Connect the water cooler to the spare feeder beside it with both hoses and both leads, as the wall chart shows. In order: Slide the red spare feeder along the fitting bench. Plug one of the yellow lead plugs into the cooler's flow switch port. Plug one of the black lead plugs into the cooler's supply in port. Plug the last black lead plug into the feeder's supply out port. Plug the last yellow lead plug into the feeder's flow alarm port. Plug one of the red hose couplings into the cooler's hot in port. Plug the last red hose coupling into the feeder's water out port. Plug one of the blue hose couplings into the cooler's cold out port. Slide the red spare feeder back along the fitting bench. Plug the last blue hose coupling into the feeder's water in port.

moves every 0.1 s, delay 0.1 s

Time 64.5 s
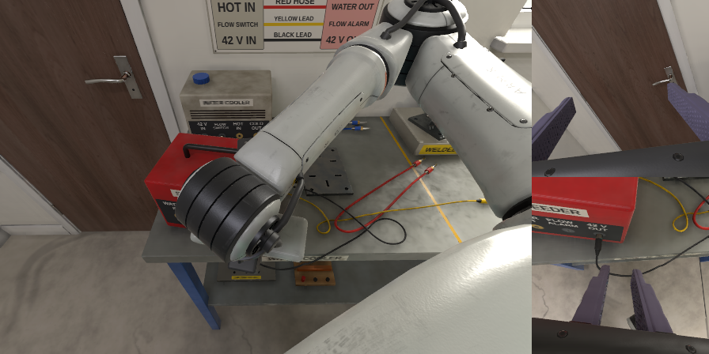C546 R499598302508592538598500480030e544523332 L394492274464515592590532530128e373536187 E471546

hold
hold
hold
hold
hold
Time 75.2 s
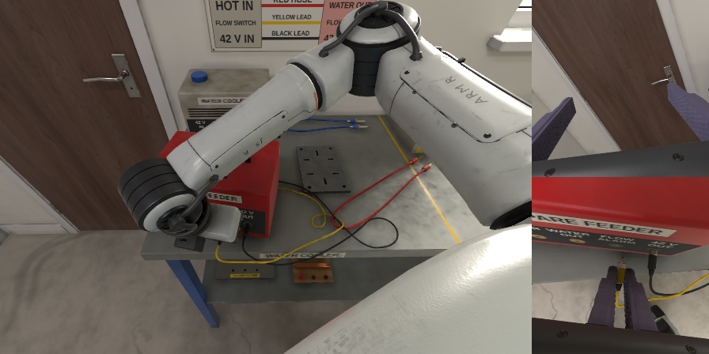C546 R478611314508593537598499481011e533526327 L394492274464515592590531530128e374536185 E471546

hold
hold
hold
hold
hold
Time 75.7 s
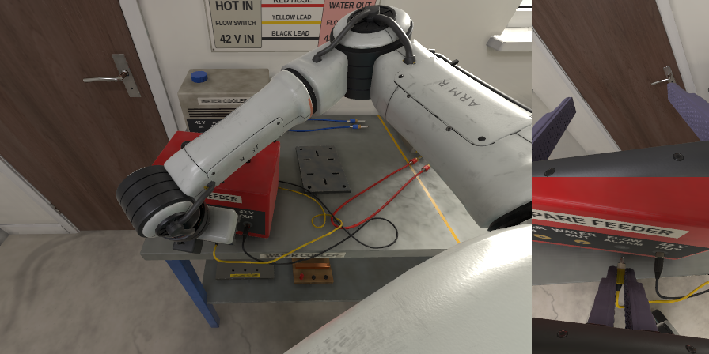C546 R477613315507592538598500482011e532526327 L394492274464515592590531530128e374536185 E471546

hold
hold
hold
R499500503
R498500505
R499500507
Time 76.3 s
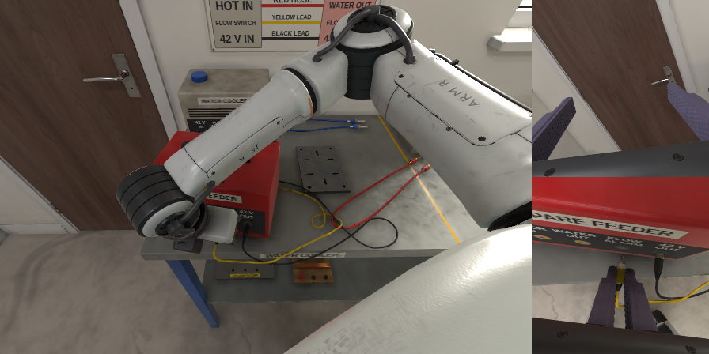C546 R476612315507592538598500482011e533526327 L394492274464515592590531530128e374536185 E471546

R500500507
R501500508
R501500508
R501500508
R501500510
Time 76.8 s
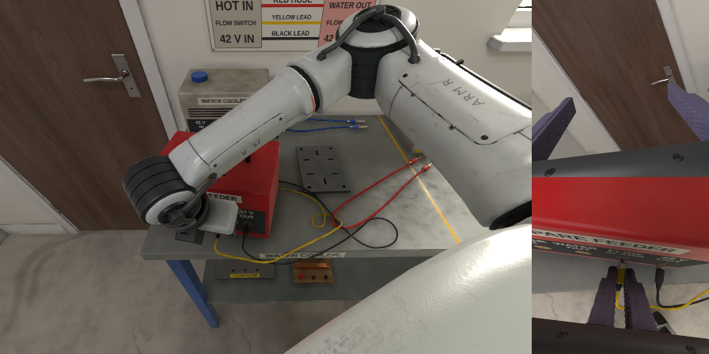C546 R477613319507592538598499482011e534526328 L394492274464515592590531530128e374536185 E471546

R502500512
R502500513502500500500
R502500513
hold
hold
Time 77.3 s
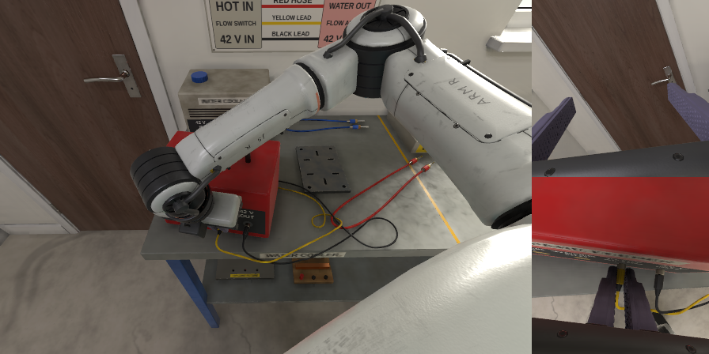C546 R477613321507593536598499482011e537526329 L394492274464515592590531530128e374536185 E471546

R500500504
R500499499
R500499498
hold
hold
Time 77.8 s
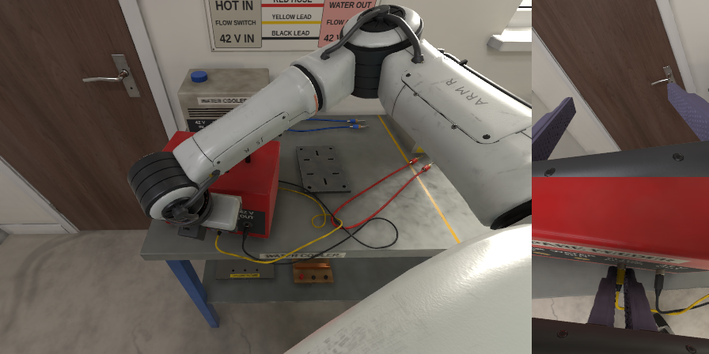C546 R477613320507592538598500482011e536526328 L394492274464515592590531530128e374536185 E471546

hold
hold
R500499499500500500519
R500499500
hold
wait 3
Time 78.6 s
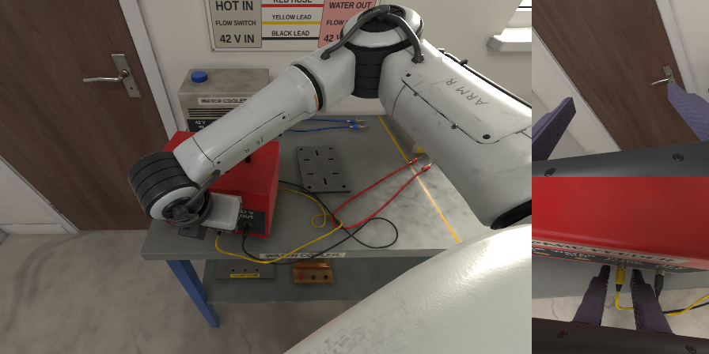C546 R477612321507592538598500482030e536526328 L394492274464515592590531530128e374536185 E471546

R500500500
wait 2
R500491498
R500481495
R503473490500501500500
R508470485499502500500e504480497
R520474476498505500500
